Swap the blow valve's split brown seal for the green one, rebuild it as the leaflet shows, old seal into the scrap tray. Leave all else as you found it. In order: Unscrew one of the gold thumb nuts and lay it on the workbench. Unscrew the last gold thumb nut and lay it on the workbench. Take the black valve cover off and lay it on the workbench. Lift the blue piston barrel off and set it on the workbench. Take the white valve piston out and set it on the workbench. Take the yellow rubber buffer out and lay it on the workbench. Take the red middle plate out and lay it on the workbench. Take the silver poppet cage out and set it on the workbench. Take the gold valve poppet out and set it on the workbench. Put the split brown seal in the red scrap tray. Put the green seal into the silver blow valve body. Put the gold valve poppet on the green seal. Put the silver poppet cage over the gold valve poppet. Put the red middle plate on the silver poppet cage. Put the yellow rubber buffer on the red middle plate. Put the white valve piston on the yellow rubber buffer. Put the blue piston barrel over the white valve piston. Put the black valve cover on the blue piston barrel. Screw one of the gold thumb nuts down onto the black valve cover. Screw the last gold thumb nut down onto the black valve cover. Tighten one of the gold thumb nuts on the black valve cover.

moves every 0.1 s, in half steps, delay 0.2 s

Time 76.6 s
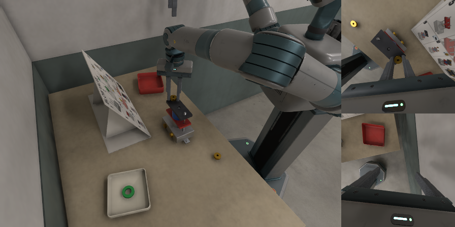C545 R505592538500600500484500599128e585535564 L508638407500600500400500510027e557552339

L503496497
L503496497500500500500
hold
L501498497500530500500
L502500499500578500500e489526493
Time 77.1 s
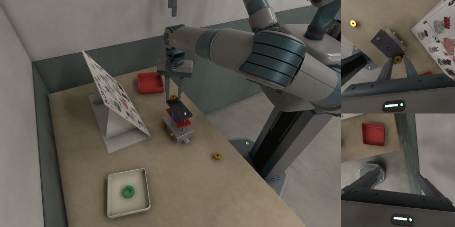C545 R505592538500600500484500599128e585535564 L508638407500600500400500510037e557551339

L502500499500620500500
L502500499500646500500e484544485
L503500497500656500500
L503500497500660500500e484544487
L503498497500662500500
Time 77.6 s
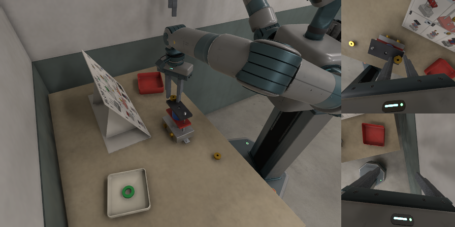C545 R505592538500600500484500599128e585535564 L508638407500600500424500565037e555558336

L504498499498662501500
L502498499498662501500e485542495
L502500499500662500500
L501500497500662500500e488536496
L501498497500662500500
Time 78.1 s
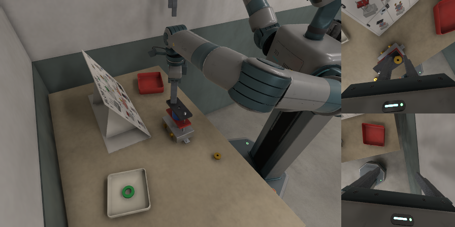C545 R505592538500600500484500599128e585535564 L508638407500600500523500597037e552566334

L503498497500662500500
L504498499498662501500e489534500
L502498499500662500500
L502498499500662500500e492528501
L502498499500662500500
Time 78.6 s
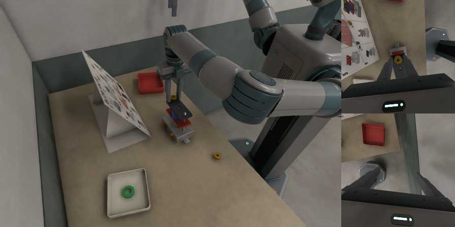C545 R505592538500600500484500599128e585535564 L508638407500600500597500524037e550572332

L501498497501662502500
L504500499501662502500e492528501
L503500497501660502500
L504498499500656500500
L502498499500656500500e493522505
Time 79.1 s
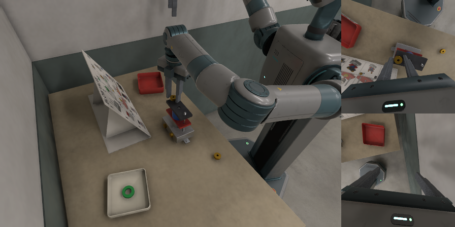C545 R505592538500600500484500599128e585535564 L508638407500600500566500425037e549578332

L502498499498654501500
L502498499501654502500
L504498499500636500500
L503500497500594500500
L501498497500552500500
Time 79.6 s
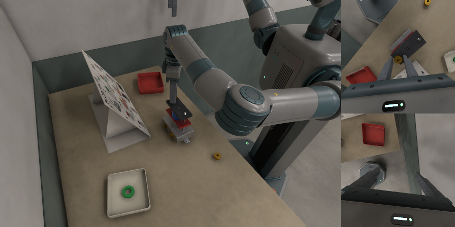C545 R505592538500600500484500599128e585535564 L508638407500600500468500405037e548582332

hold
hold
hold
hold
L504498499500500500484
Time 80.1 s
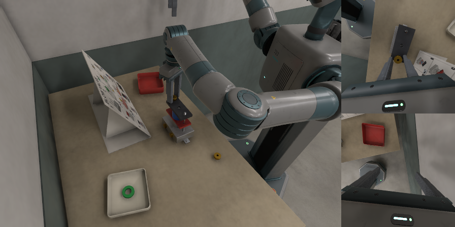C545 R505592538500600500484500599128e585535564 L508638407500600500440500420037e548583332

hold
hold
hold
L504498499500482500493e501492502
L504498499500440500504
L504498499500396500500
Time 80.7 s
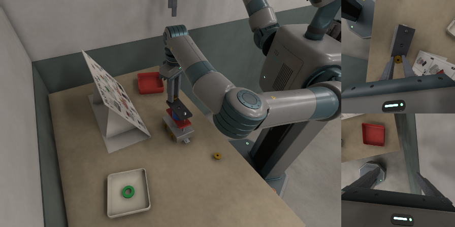C545 R504592538500600500484500599128e585535564 L508638407500600500440500420027e548583332

L504498499500366500500e503484501
L504498499500352500500
L504498499500346500500e504480500
L504498499500346500500
L504498499500346500500e505476502
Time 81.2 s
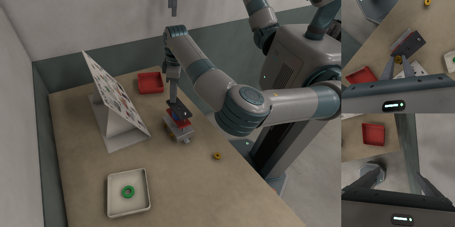C545 R505592538500600500484500599128e585535564 L508638407500600500509500400027e548580332

L504498499500346500500
L504498499500344500500e506472504
L504498500500340500500
L503498501500338500500
L503498501500338500500e507470506
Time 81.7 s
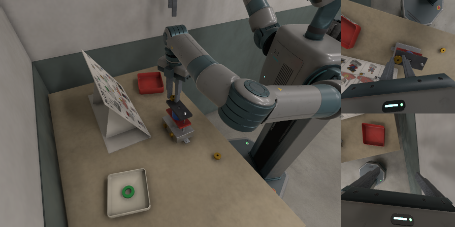C545 R505592538500600500484500599128e585535564 L508638407500600500586500449027e549576332

L503498501500338500500
L502498499500338500500
L502498499500338500500e507468508
L502498499500338500500
L502498499500338500500
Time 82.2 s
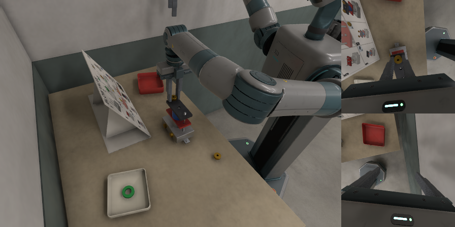C545 R505592538500600500484500599128e585535564 L509638407500600500579500561027e551569333

L502498499500338500500e509466512
L502498499500338500500
L502500499500338500500e512458515
L502500499500338500500
L502498499500336500500
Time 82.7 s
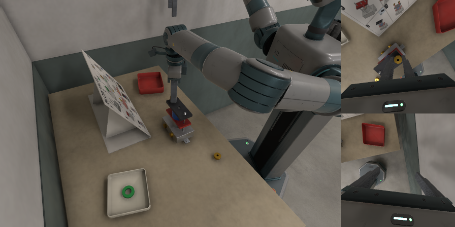C545 R505592538500600500484500599128e585535564 L509638407500600500482500598027e553562335

L501498497500336500500e514458520
L501498497501342502500
L501496497501382502500
L503494497501430502500
hold
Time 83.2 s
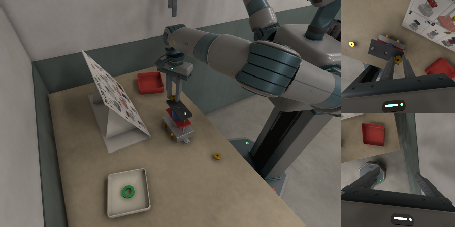C545 R505592538500600500484500599128e585535564 L508638407500600500405500530027e556553338

hold
L502494499500496500500
hold
hold
hold
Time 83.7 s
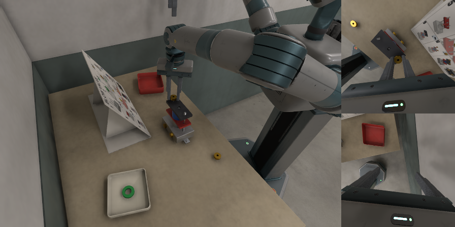C545 R505592538500600500484500599128e585535564 L508637407500600500400500510027e557552338

L503470497500502500500
L505446490500510500500
L511432460500544500500e522484466
L520440427500582500500e529500434
L526460397500614500500e535520404
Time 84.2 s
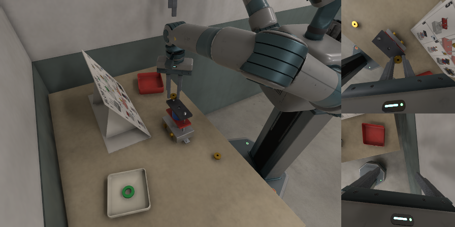C545 R504592538500600500484500599128e585535564 L508632406500600500401500512027e559550337

L528480381500630500500e535540393
L530496374499638498500e536550391
L530504374497642499500e539556394
L530510374497644499500e543558399
L531518376498644501500e547562402
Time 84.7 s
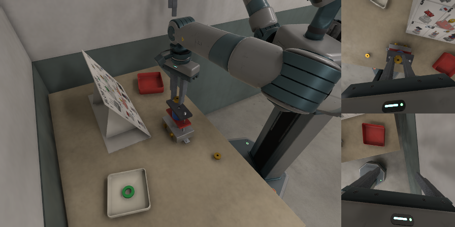C545 R505592537500600500484500599128e585535564 L513627386499600501438499578027e566556316

L531528376498642501500e552564404
L529540376498638501500e552568410
L528556381498634501500e552572417
L528574387497630499500e552576423
L524592399497616499500e546578434
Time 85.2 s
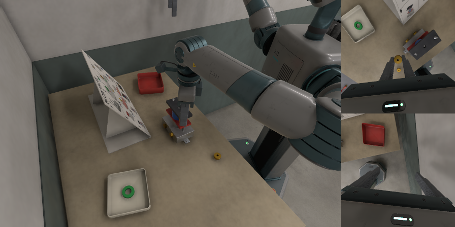C545 R505592538500600500484500599128e585535564 L518632362499600501528500596027e577568297

L522608415498598501500e539578445
L515622437500572500500e526574461
L512632457500548500500
L508630476500528500500
L507622489
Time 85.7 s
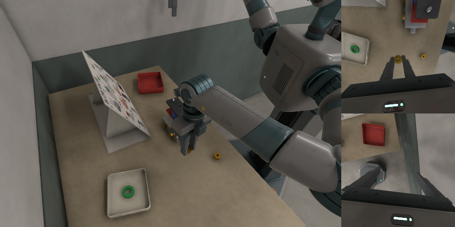C545 R505592537500600500484500599128e585535564 L522651345500600500583500556027e585583286

L505600496
L504576499
L502546499
hold
hold
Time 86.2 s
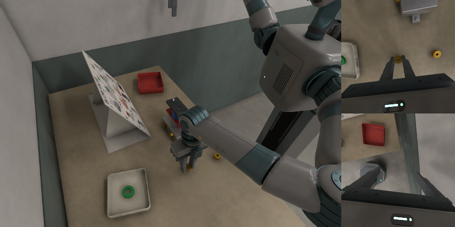C545 R505592537500600500484500599128e585535564 L523673343500600500588500548027e584593285

hold
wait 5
L501500502
hold
hold
hold
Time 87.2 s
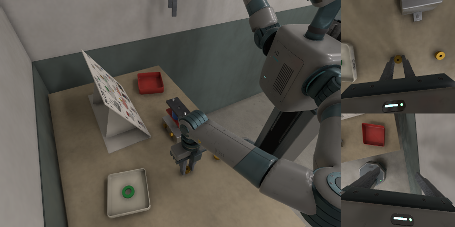C545 R505592537500600500484500599128e585535564 L523674343500600500587500548027e584594285

L502500499500500500540
L502498499500500500540
L502498499500500500540
hold
L502494499
L504474499e499486503
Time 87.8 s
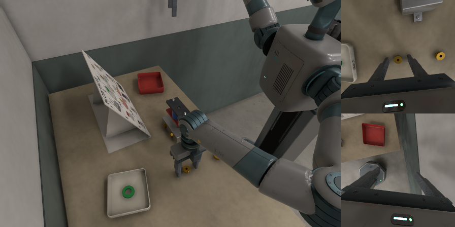C545 R505592537500600500484500599128e585535564 L523674343500600500587500548069e584594285

L503448501e503470501
L503412501e505454502
L501386504e504448505
L500370513e500440511
L500366523500500500500e494436517
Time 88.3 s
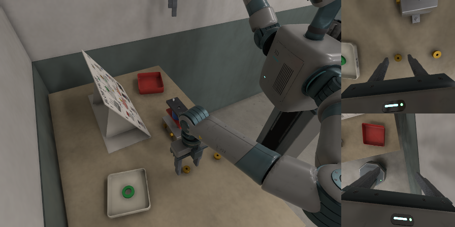C545 R505592537500600500484500599128e585535564 L523666343500600500587500548069e585588285

L497370544
L493378562
L489394585
L485412604
L484434619e432450581
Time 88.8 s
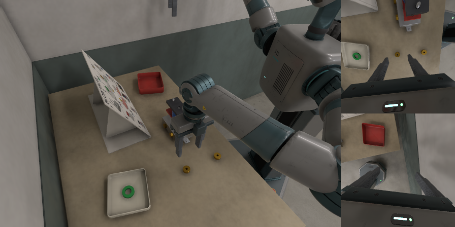C545 R505592537500600500484500599128e585535564 L522641350500600500587500549069e581575291

L483452628e430454588
L484468634
L482480637
L481494637
L481508633e431490602
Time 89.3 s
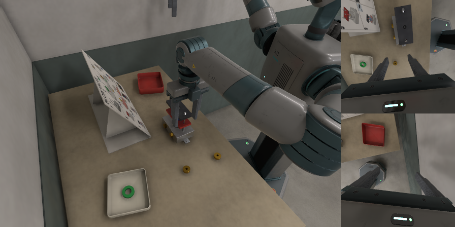C545 R505592538500600500484500599128e585535564 L518630374500600500587500549069e567567308

L486536606
L493562569
L498570535
L500562513
L501542504
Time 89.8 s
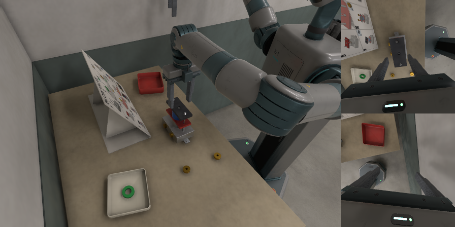C545 R504592538500600500484500599128e585535564 L514635395500600499587500549069e557568322

hold
hold
hold
hold
hold
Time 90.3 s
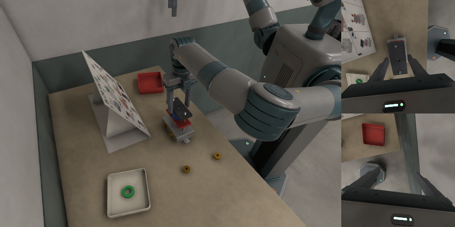C545 R505592538500600500484500599128e585535564 L514642397500600500587500549069e556571322

hold
hold
L503498497
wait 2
L503498497
L502498495
hold
L503498497
hold
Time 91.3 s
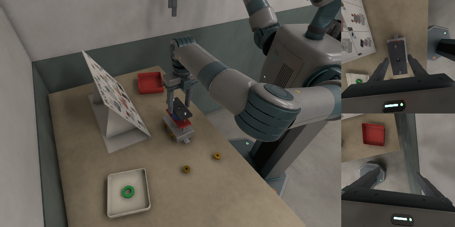C545 R505592538500600500484500599128e585535564 L514642396500600500587500548069e556572322

hold
L504498499500500500479
hold
hold
hold
L501484497
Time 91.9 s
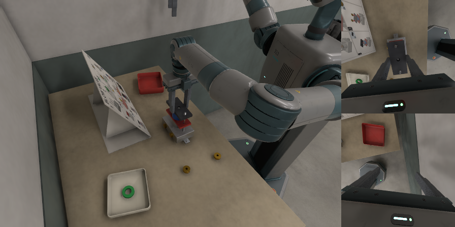C545 R505592538500600500484500599128e585535564 L514642396500600500587500548056e556571322

L501456497
L501422497500500500490e512458508
L504390499
L514384480
L532398450
L550428417
